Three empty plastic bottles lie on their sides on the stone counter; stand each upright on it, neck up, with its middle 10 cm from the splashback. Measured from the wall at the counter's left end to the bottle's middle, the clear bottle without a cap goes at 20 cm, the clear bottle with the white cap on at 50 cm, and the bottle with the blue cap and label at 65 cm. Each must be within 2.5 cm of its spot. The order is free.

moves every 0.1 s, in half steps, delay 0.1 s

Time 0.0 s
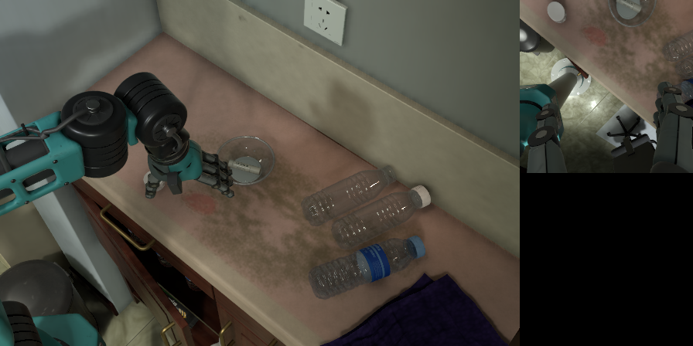C556 R468713381511599512599489508106t500436622i519562623m500562623r481562623

hold
R506502501500504500500t500503500i500496500m500496500r500496500
R516504502500510500500t500507500i500493500m500493500r500493500
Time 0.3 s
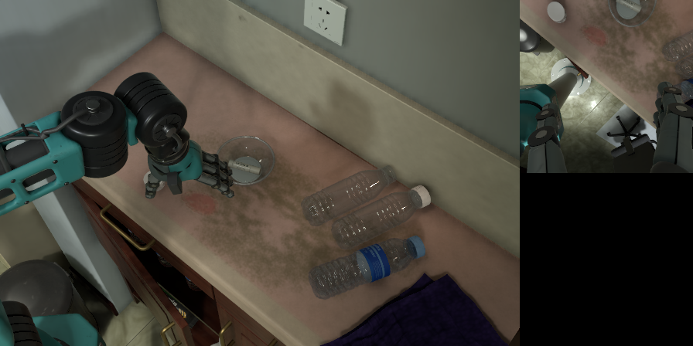C556 R469713381511599512599488507106t500437622i519561623m500561623r481561623

R537510506502522498500t500510500i500490500m500490500r500490500
R557520508504532498500t500511499i500490499m500490499r500490499
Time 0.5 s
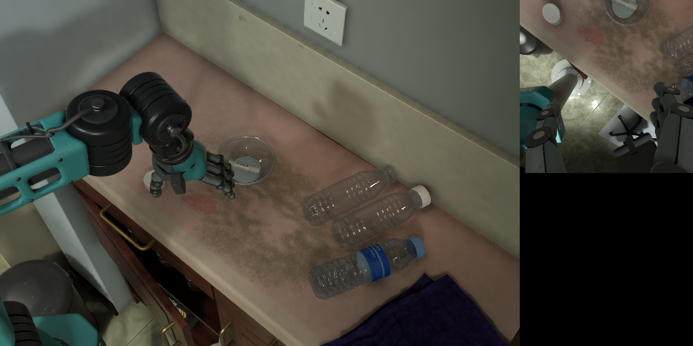C556 R472714382512599512599488499098t500443622i519555624m500555624r481555624

R574530515504538498500t500509499i500490499m500490499r500490499
R585536522504538498500t500508500i500490500m500490500r500490500
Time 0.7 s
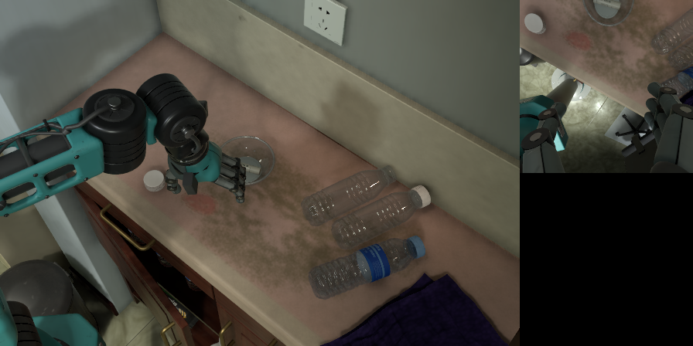C556 R480717383514598512598488485085t500449622i519548623m500548623r481548623

R591538529504538496500t500506500i500495500m500495500r500495500
R591536531506540495500t500506500i500495500m500495500r500495500
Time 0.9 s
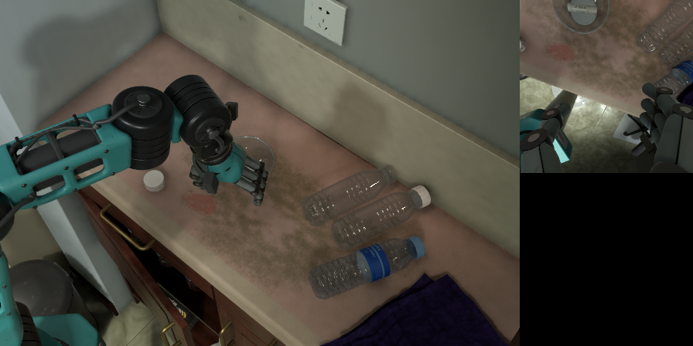C556 R490721386517598511595487472077t500452622i519544623m500544623r481544623

R590534537506540495500i500499500m500499500r500499500
R588534540506538495500t500503500i500495500m500495500r500495500
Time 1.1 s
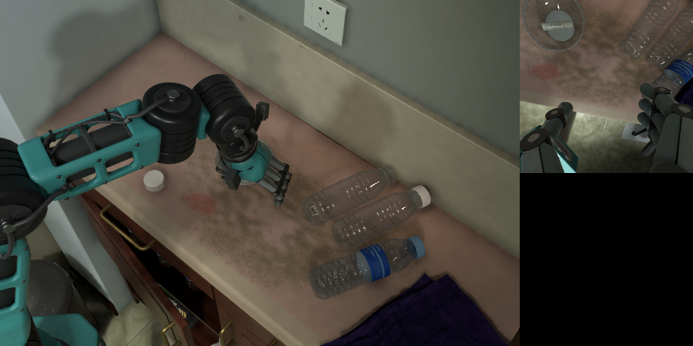C556 R500725390519598510589487457073t500455622i519542623m500542623r481542623

R589536544506538495500t500498499i500498500m500498500r500498500
R587534544508538495500t500501500
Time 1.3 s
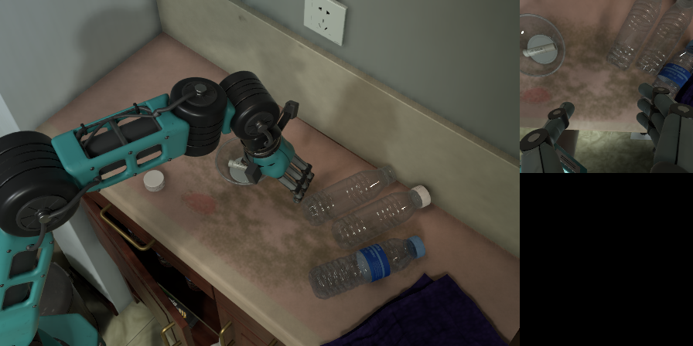C556 R509728395522597509582487445070t500455622i519540623m500540623r481540623

R585536546508538495500t500502500i500499500m500499500r500499500
R583538544508538495500t500512500i500494500m500494500r500494500
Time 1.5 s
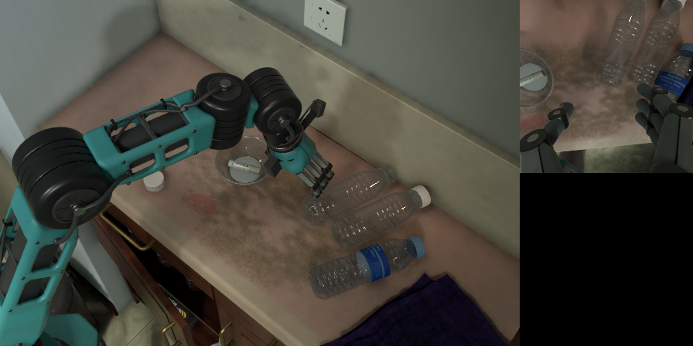C556 R518732400525597509573487433070t500455622i519540623m500540623r481540623

R574540539508540495500t500502500i500501500m500501500r500501500
R557538531510540495500t500501500i500502500m500502500r500502500
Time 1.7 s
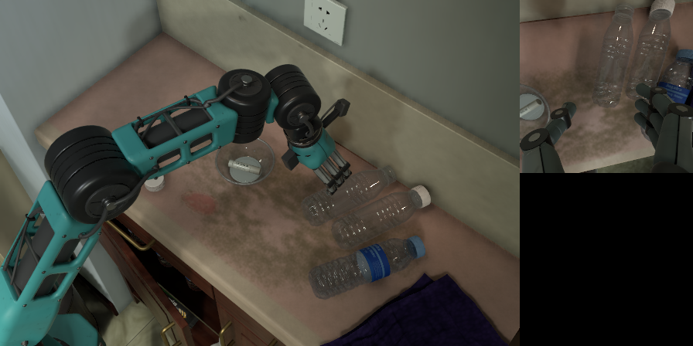C556 R527737404527596508563489423062t500460622i519538623m500538623r481538623

R536532521508532495500i500503500m500503500r500503500
R519524510506522495500
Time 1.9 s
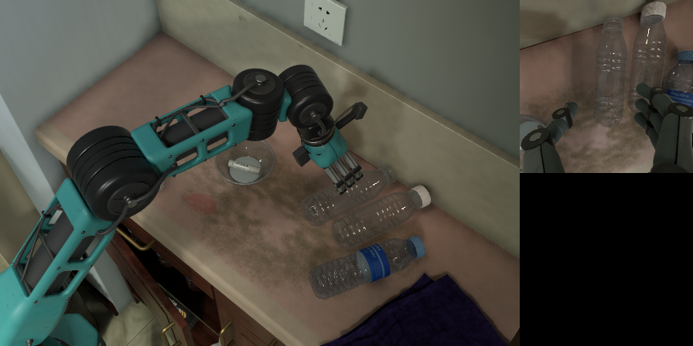C556 R531740407529595507552490415066t500459622i519540623m500540623r481540623

R508514503504514498500
hold
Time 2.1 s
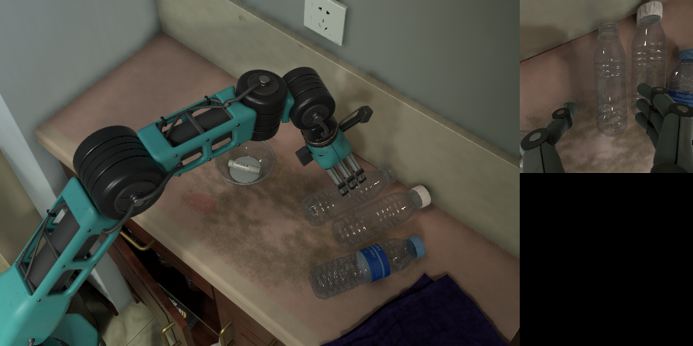C556 R532742407530595507547491412067t500459622i519540623m500540623r481540623

hold
hold
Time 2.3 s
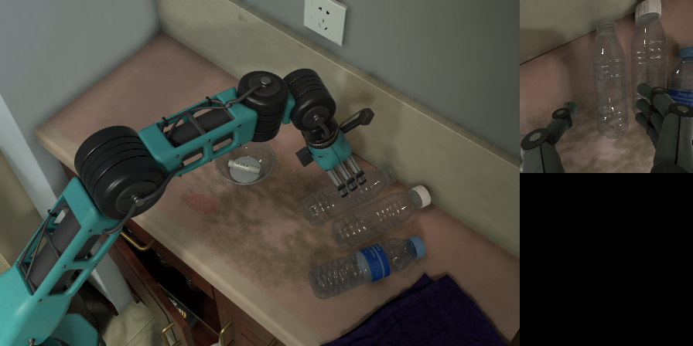C556 R532742407530595507546491412067t500459622i519540623m500540623r481540623

R500500500
R504504502498500502500
R510512503496500504500
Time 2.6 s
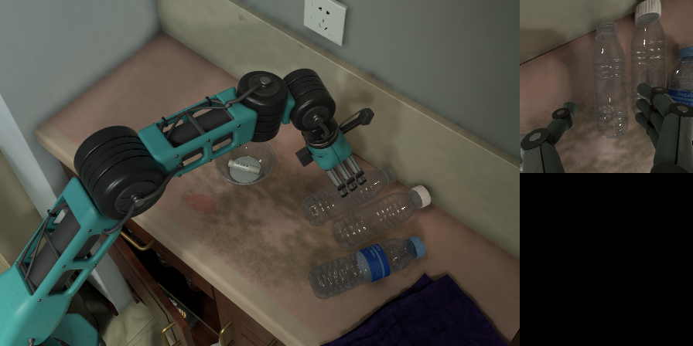C556 R532742407530595507547491412067t500459622i519540623m500540623r481540623

R512526501495500509500
R512538499495500513500
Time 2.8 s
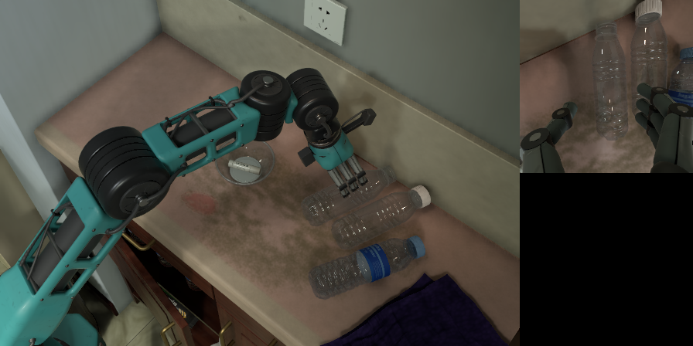C556 R533744407528596505547491412067t500459622i519540623m500540623r481540623

R510548497493502515500
R506548497493502513500
